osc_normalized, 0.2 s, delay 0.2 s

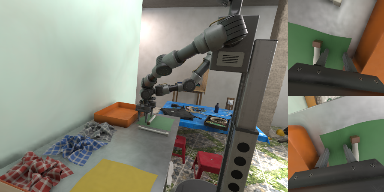R 551 -106 15, 0 0 -100, -100 -6 0, 46. L 542 41 16, 0 0 -100, 100 7 0, 46. Base. Camera 143 1082 452, 35 -91 -21, -92 -38 8

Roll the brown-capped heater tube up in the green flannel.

[-0.001, 0.001, -0.010, 0.000, 0.000, 0.000, 0.17, -0.001, -0.001, -0.012, 0.000, 0.000, 0.000, 0.17, 0.000, 0.000, 0.000]
